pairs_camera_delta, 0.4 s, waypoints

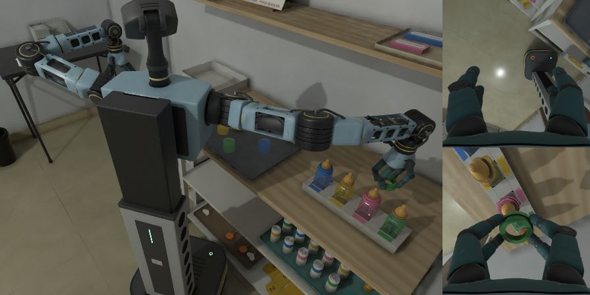R 539 109 971, -1 78 62, 99 -8 11, 38, tips 19 -27 130, 19 28 131, -19 27 131, -19 -28 131. L -438 -297 1336, -1 78 62, 96 19 -23, 112, tips 19 66 131, 19 -66 131, -19 -66 131, -19 66 131. Base. Camera 893, 0 -78 -62

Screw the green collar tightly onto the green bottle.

R: position x=-4 y=-4 z=-1 rotation rx=+0.0 ry=+0.0 rz=-0.3 grip=-15 thumb thumb_x=+0 thumb_y=+13 thumb_z=-4 index index_x=+1 index_y=-22 index_z=-7 middle middle_x=+1 middle_y=-22 middle_z=-7 ring ring_x=+1 ring_y=+22 ring_z=-6 | L: position x=-4 y=-1 z=+4 rotation rx=-0.2 ry=+0.1 rz=-0.2 | base forward=-19 left=-35 turn_left=-3.2
